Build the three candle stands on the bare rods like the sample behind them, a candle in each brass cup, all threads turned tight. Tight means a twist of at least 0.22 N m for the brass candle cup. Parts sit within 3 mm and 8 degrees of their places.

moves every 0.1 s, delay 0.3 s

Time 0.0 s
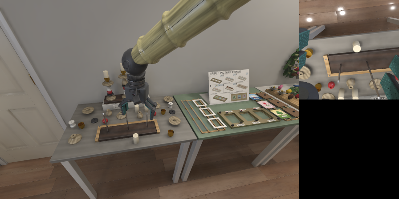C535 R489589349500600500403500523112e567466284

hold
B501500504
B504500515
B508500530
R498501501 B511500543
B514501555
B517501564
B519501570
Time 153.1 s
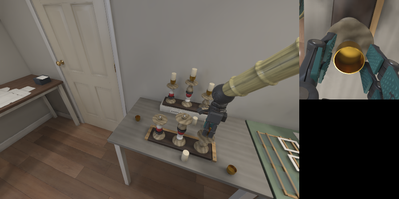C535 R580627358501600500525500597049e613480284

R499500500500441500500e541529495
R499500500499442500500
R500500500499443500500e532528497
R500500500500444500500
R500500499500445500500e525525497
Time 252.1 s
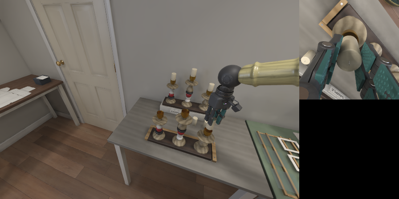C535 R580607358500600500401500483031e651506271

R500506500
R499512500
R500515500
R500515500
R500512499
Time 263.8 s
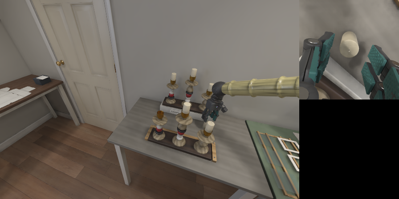C535 R605646402500600500401500483055e645534304

R500519501
R500514499
R500507500
R499503500
hold
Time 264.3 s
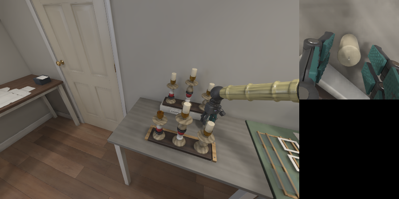C535 R604656402500600500401500483055e644539307

hold
hold
R500499500500500500460
R500499500500500500460
R499499500500500500460
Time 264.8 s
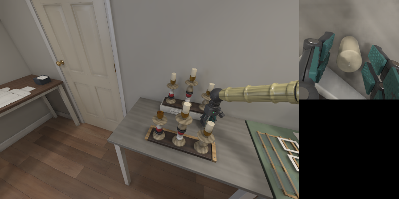C535 R604657402500600500401500483055e644539307

R499500500500500500460
hold
hold
R499491500
R498476499
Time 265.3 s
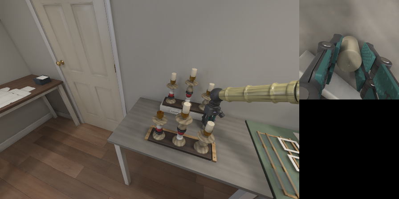C535 R604657402500600500401500483031e644539307

R492459498e501480489
R484446496e499475487
R475440494e494469488
R468441493e490468490
R461446491e487470494
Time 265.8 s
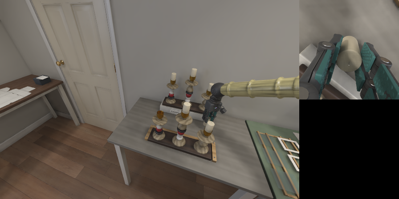C535 R602645402500600501401500483031e644534304

R456450490e484470495
R452455489e481472498
R449457488e478473500
R446461487e476475502
R444465487e475477503
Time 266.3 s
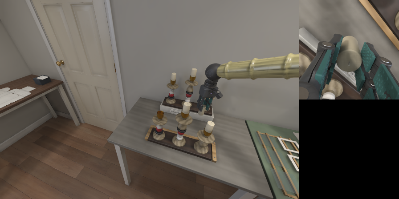C535 R583616397500600501401500483031e639518299

R441470487e472478505
R441474486e470479507
R438477486500499500500e468481508
R437483485e466484510
R439492486e465488512
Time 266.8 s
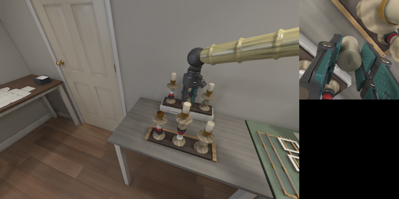C535 R550595389500600500401501483031e622501301

R443503487
R457513490
R476518495
R492516498
R499508499
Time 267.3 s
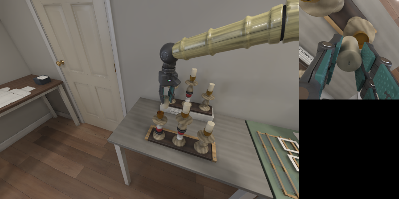C535 R520593382501600500402501483031e604495307

R500501500500500501500
R500499500
hold
hold
hold
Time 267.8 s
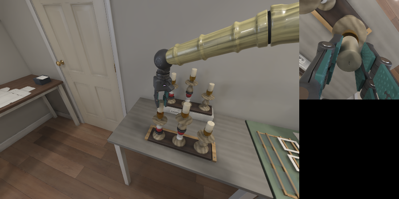C535 R517597382500600500402500482031e602496309

R500499500
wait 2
R500500500
hold
R500501500
R500506500e502505503
R500512499e502507505
R500515499
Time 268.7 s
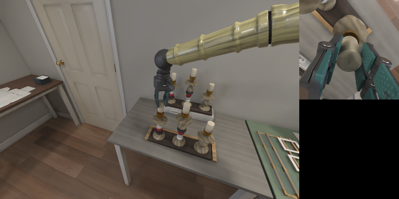C535 R518597382500600500402500483031e602496309

R499514500
R499512500
R500509499
R500505499
R500501500500500500521
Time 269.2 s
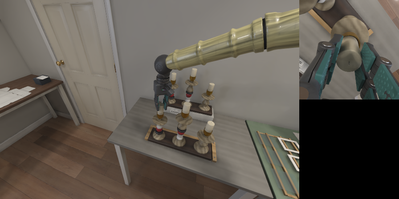C535 R517604382500600500402500483031e602498311

hold
hold
hold
hold
hold
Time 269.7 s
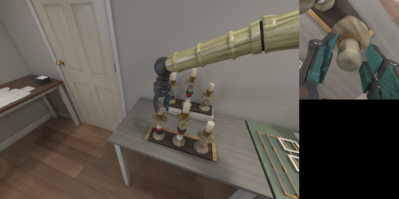C535 R518606382500600500402500483053e602499312

hold
R500486498
R500470495e505489488
R501456484e510483479
R502454471e513478471
R503460457e516476465
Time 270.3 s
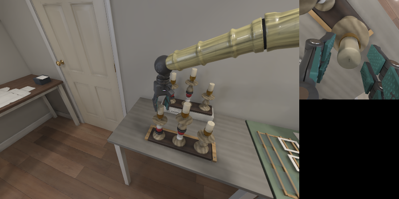C535 R518599381500600500402500483052e603497309

R504470448e518477463
R505480446e518481465
R504488449e516485469
R503494461e512491477
R502496475e508495486
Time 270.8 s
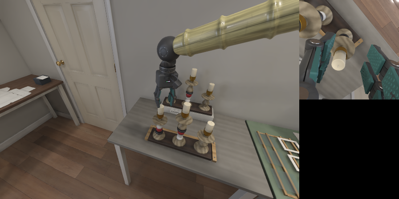C535 R519582361500600501402500482052e609487295

R501499488
hold
hold
R499500500
hold
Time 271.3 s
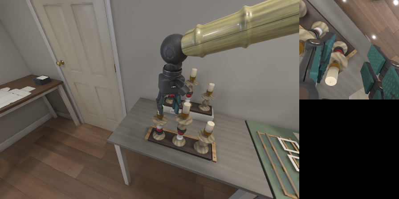C535 R521579346500600501402500482052e615482284

hold
hold
R499500500
hold
hold
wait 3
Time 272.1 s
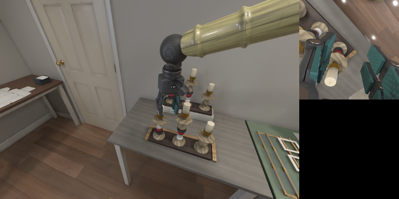C535 R520579346500600500402500482052e615482284

hold
hold
hold
hold
hold
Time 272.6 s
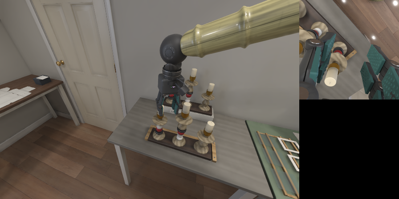C535 R520579346500600500402500482052e615482284

hold
hold
hold
hold
hold
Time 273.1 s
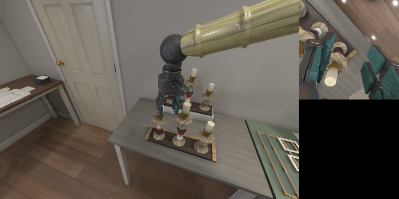C535 R520579346500600500402500482052e615482284

done
